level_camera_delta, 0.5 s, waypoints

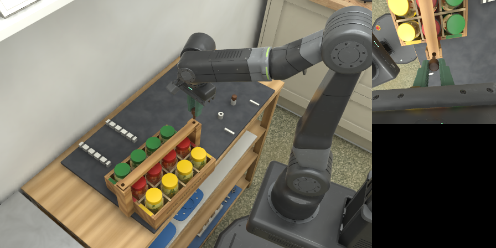R 50 831 756, 0 100 0, -71 0 70, 18. Base. Camera 1056, 2 77 64, 100 -3 0

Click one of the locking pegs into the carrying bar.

R500524500500500500482 B500500500
